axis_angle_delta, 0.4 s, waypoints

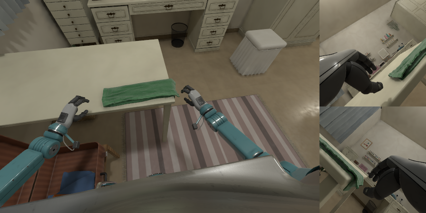R 525 -220 811, 71 24 -66, 62 21 75, 29, tips 15 25 124, 21 69 125, 4 68 125. L 515 279 851, 70 -30 -65, -60 26 -76, 37, tips 15 -21 124, 21 -73 126, 4 -73 125. Base. Head -10 58. Camera 121 -12 1392, 52 -9 -85, -17 -99 0

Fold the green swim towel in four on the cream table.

right position: -1.1 -0.9 0.2; rotation: 0.68 -0.04 0.73 0.4; gripper: 3.7; thumb: 0.0 -0.4 0.0; index: 0.0 0.4 0.0; middle: 0.0 0.4 0.0
left gripper: 3.7; thumb: 0.0 -0.1 0.0; index: 0.0 0.1 0.0; middle: 0.0 0.1 0.0
base: 0.0 0.0 0.0
head: 0.0 -0.1
